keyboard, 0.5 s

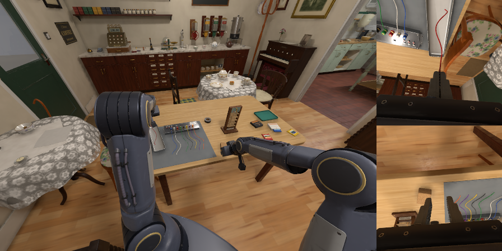R 217 599 449, -12 87 48, -97 -1 -24, 29. L -237 472 610, -23 82 53, -92 -1 -38, 0. Camera 1457, 0 66 75, 100 0 0

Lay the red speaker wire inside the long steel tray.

L> d1 f7 s3 k1 l1 z2
